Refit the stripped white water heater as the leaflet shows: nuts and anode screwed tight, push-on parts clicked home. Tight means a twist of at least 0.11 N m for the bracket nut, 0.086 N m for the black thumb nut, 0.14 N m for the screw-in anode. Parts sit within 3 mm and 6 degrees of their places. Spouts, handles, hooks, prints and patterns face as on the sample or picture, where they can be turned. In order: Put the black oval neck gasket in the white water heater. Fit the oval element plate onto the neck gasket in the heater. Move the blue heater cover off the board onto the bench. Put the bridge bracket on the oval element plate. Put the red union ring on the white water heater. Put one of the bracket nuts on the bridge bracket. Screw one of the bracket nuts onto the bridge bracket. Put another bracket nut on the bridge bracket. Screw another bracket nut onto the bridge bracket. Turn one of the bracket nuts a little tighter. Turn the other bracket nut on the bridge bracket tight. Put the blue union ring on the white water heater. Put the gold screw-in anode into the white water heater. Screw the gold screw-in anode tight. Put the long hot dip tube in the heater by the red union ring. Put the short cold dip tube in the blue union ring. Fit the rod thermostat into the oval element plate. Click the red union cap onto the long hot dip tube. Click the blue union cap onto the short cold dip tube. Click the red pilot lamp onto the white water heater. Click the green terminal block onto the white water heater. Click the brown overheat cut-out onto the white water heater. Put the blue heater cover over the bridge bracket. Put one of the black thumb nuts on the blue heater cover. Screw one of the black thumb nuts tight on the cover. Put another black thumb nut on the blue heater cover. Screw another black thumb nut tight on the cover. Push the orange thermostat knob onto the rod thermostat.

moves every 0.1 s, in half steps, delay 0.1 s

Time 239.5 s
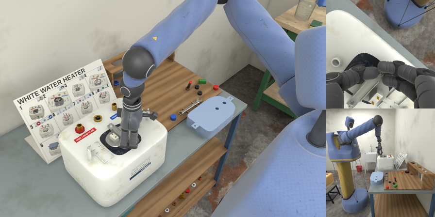C545 R488720431499600500485500401001t500485659i515504656m485514661e560605505

R500498494500526500500t500517489i500495498m500483491e503460484
R499498492500536500500t500518488i500495497m500481489
R499498490500538500500t500519487i500494497m500480489e500488494
R499500492500538500500e499468484
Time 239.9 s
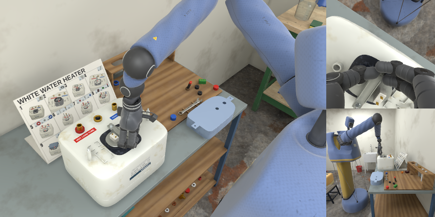C545 R488720431499600500470500405000t500486659i515500655m485514661e560600503

R499500490500540500500m500479488e499474486
R499500490500540500500e500496498
R499500490500540500500t500520487i500495497
R499500490500538500500
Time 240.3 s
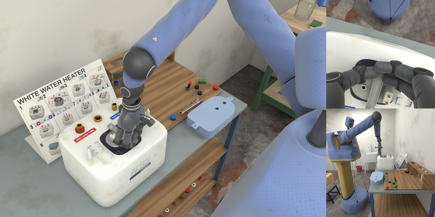C545 R488720431499600500443500418000t500486659i515499655m485514661e560595501

R499500490500538500500
R497500490500540500500
R497500490500540500500
R497500490500538500500e498512504
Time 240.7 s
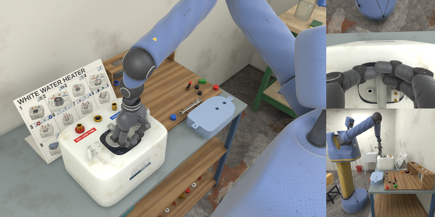C545 R487720430499600501420500441000t500486659i515499655m485514662e559598502

R497500490498538500500e498510502
R497500490498530500500
hold
hold
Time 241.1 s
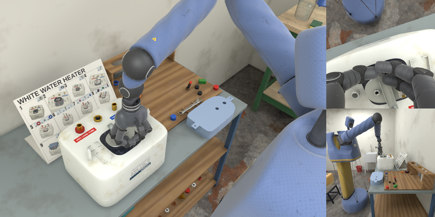C545 R487720430499600500408499461000t500487659i515499655m485514662e559598502

R500498496
hold
hold
hold
hold
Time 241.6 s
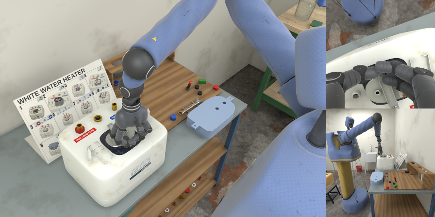C545 R487720430499600500408499461000t500487660i515499655m485514662e559598502

R500498498500500500500
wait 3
Rt500512492i500496498m500485492
Rt500503498i500499499m500496498
Rt500499500i500501500m500501500
Rt500497500i500503500m500503500
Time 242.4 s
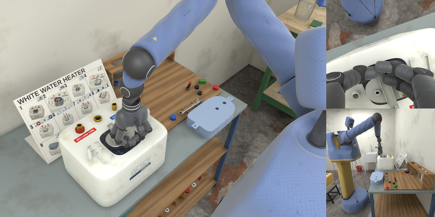C545 R487720430499600500408499460000t500487660i515499656m485514662e560599502

Rt500496500i500504500m500504500
Rt500495500i500508501m500506500
Rt500495499i500514502m500509499
Ri500514503m500509499
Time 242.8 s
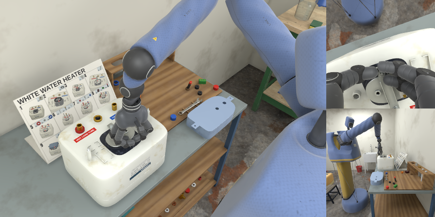C545 R488720430499600500408499461009t500481659i515508657m485518661e560599502

Ri500510503m500506499
R500498496i500505502m500498499
R500494494m500495500
R498482494500498500500
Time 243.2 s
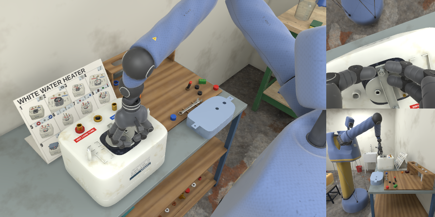C545 R487720430499600500408499461018t500479659i515517659m485522660e560599502

R496476494500488500500t500502500i500500501m500496500
R492478499502468500500t500503499i500499500m500499499
R490486503502452500500t500501500i500499500m500499500
R490488505500444498500t500502499i500498499m500498499e506484496
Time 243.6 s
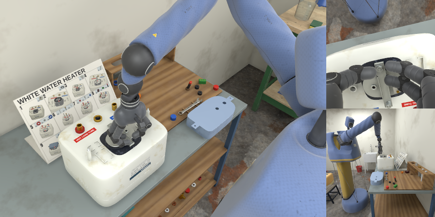C545 R486716430499600500416499446014t500481658i515517660m485518660e560596501

R490488507500440498500t500500501i500500501m500499500e508482495
R488488507500440500500i500500501e506484496
R490488507500440500500i500501500e506486498
R490488507500438500500e506484496
